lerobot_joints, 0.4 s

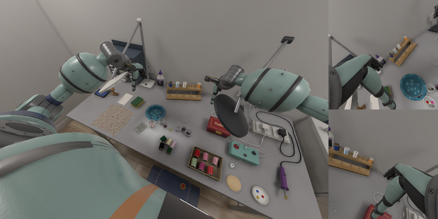R joints 81 21 -91 85 45 -71 73, 648 -36 259, 0 0 -100, 100 0 0, 96, tips 15 -12 123, 21 106 124, 4 106 125, -13 107 122. L joints 24 60 -13 121 50 -83 33, 511 360 321, 0 0 -100, -100 1 0, 96, tips 15 12 123, 21 -106 124, 4 -102 125, -13 -105 122. Torso joints 512. Camera 119 32 700, 56 26 -78, 42 -91 -1
{"right_j1.pos": 80.6, "right_j2.pos": 20.8, "right_j3.pos": -91.4, "right_j4.pos": 85.5, "right_j5.pos": 45.5, "right_j6.pos": -70.7, "right_j7.pos": 73.3, "right_grip.pos": 100, "right_thumb_x.pos": 14.9, "right_thumb_y.pos": -12.0, "right_thumb_z.pos": 123.1, "right_index_x.pos": 21.1, "right_index_y.pos": 105.6, "right_index_z.pos": 124.2, "right_middle_x.pos": 3.9, "right_middle_y.pos": 106.3, "right_middle_z.pos": 125.3, "right_ring_x.pos": -12.6, "right_ring_y.pos": 106.7, "right_ring_z.pos": 121.6, "left_j1.pos": 23.5, "left_j2.pos": 60.1, "left_j3.pos": -13.1, "left_j4.pos": 120.7, "left_j5.pos": 50.4, "left_j6.pos": -83.0, "left_j7.pos": 32.5, "left_grip.pos": 100, "left_thumb_x.pos": 15.0, "left_thumb_y.pos": 12.0, "left_thumb_z.pos": 123.1, "left_index_x.pos": 20.8, "left_index_y.pos": -105.6, "left_index_z.pos": 124.2, "left_middle_x.pos": 4.0, "left_middle_y.pos": -101.5, "left_middle_z.pos": 125.3, "left_ring_x.pos": -12.5, "left_ring_y.pos": -104.9, "left_ring_z.pos": 121.9, "t1.pos": 512.0}

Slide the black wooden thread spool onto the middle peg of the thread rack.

{"right_j1.pos": 80.6, "right_j2.pos": 20.8, "right_j3.pos": -91.4, "right_j4.pos": 85.5, "right_j5.pos": 45.5, "right_j6.pos": -70.7, "right_j7.pos": 73.3, "right_grip.pos": 100, "right_thumb_x.pos": 14.9, "right_thumb_y.pos": -12.0, "right_thumb_z.pos": 123.1, "right_index_x.pos": 21.1, "right_index_y.pos": 105.6, "right_index_z.pos": 124.2, "right_middle_x.pos": 3.9, "right_middle_y.pos": 106.3, "right_middle_z.pos": 125.3, "right_ring_x.pos": -12.6, "right_ring_y.pos": 106.7, "right_ring_z.pos": 121.6, "left_j1.pos": 23.5, "left_j2.pos": 60.1, "left_j3.pos": -13.1, "left_j4.pos": 120.6, "left_j5.pos": 50.4, "left_j6.pos": -83.0, "left_j7.pos": 32.5, "left_grip.pos": 74, "left_thumb_x.pos": 15.0, "left_thumb_y.pos": 12.0, "left_thumb_z.pos": 123.1, "left_index_x.pos": 15.8, "left_index_y.pos": -105.7, "left_index_z.pos": 124.2, "left_middle_x.pos": 5.9, "left_middle_y.pos": -43.8, "left_middle_z.pos": 77.7, "left_ring_x.pos": -9.4, "left_ring_y.pos": -39.0, "left_ring_z.pos": 68.8, "t1.pos": 512.0}
